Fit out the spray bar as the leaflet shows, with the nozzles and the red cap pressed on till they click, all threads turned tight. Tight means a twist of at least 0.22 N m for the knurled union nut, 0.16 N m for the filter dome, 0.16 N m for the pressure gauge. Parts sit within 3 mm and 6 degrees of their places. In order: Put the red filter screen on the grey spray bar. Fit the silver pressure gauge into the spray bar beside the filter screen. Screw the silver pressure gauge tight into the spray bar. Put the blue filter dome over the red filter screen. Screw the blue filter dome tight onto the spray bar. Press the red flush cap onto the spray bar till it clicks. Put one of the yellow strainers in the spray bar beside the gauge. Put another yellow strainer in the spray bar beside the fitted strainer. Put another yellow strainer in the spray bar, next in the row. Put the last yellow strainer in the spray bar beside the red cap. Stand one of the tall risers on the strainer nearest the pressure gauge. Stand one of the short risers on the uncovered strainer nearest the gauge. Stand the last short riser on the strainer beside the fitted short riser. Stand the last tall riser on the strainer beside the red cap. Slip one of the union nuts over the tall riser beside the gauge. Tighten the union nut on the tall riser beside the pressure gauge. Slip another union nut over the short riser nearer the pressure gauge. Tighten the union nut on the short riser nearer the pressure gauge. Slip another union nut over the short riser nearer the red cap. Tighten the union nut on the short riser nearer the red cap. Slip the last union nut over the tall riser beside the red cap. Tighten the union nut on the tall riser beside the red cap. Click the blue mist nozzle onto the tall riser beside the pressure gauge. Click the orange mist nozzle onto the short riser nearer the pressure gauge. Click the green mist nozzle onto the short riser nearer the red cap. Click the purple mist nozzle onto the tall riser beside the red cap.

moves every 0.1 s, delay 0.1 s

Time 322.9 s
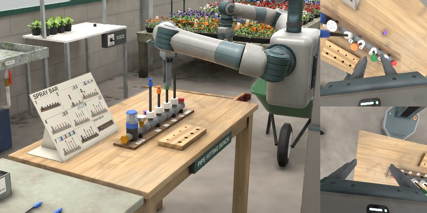C518 R583645904500600500457500410128e660595936 L507660841500600500479500598052e509588756

L481479511
L467486520
L458497526e515507536
L455519527
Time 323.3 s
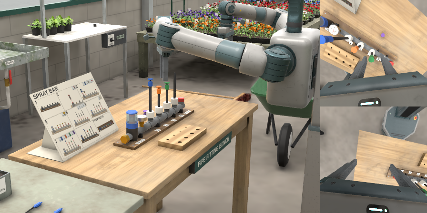C518 R583644904500600500457500410128e660595936 L500655845501600500479501598052e511588763

L457541525
L464563520
L470576516
L477579511e514552530
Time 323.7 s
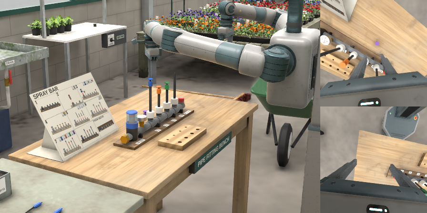C518 R583645904500600500457500410128e660596936 L486668854501600499479501598052e516600775

L483575508e517548526
L489559505
L493542502
L497524500
